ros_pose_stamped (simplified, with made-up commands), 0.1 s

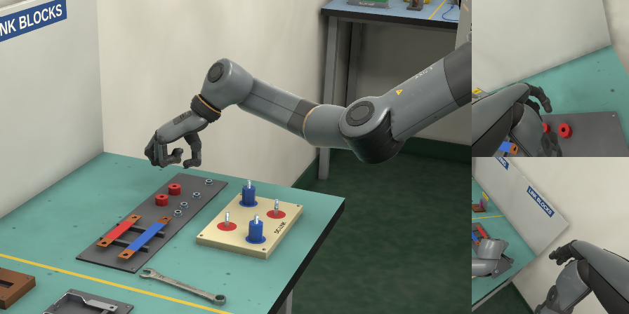R 495 -157 453, 0 0 -100, 100 0 0, 96, tips 17 -13 122, 29 106 124, 6 107 125, -18 107 121. L 693 32 63, 1 0 -100, -96 -26 -1, 20, tips 17 -21 108, 26 -71 109, 6 -44 75, -13 -40 66. Camera 445 1500 719, 8 -92 -39, -100 -9 2
right_pose: {position: {x: 0.4952, y: -0.1566, z: 0.4528}, orientation: {x: -0.707, y: -0.707, z: 0.000, w: 0.000}}
right_gripper: {position: 0.0960}
right_thumb: {thumb_x: 0.0168, thumb_y: -0.0127, thumb_z: 0.1219}
right_index: {index_x: 0.0291, index_y: 0.1059, index_z: 0.1235}
right_middle: {middle_x: 0.0056, middle_y: 0.1070, middle_z: 0.1246}
right_ring: {ring_x: -0.0180, ring_y: 0.1068, ring_z: 0.1211}
left_pose: {position: {x: 0.6932, y: 0.0322, z: 0.0627}, orientation: {x: -0.795, y: 0.606, z: -0.004, w: 0.001}}
left_gripper: {position: 0.0203}
left_thumb: {thumb_x: 0.0168, thumb_y: -0.0209, thumb_z: 0.1079}
left_index: {index_x: 0.0262, index_y: -0.0714, index_z: 0.1087}
left_middle: {middle_x: 0.0056, middle_y: -0.0440, middle_z: 0.0749}
left_ring: {ring_x: -0.0131, ring_y: -0.0404, ring_z: 0.0664}

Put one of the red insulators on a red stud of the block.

right_pose: {position: {x: 0.4946, y: -0.1558, z: 0.4531}, orientation: {x: -0.707, y: -0.707, z: 0.000, w: 0.000}}
left_pose: {position: {x: 0.6945, y: 0.0323, z: 0.0380}, orientation: {x: -0.805, y: 0.593, z: -0.006, w: 0.002}}
left_gripper: {position: 0.0200}
left_thumb: {thumb_x: 0.0168, thumb_y: -0.0204, thumb_z: 0.1083}
left_index: {index_x: 0.0256, index_y: -0.0718, index_z: 0.1085}
left_middle: {middle_x: 0.0056, middle_y: -0.0439, middle_z: 0.0746}
left_ring: {ring_x: -0.0133, ring_y: -0.0404, ring_z: 0.0665}
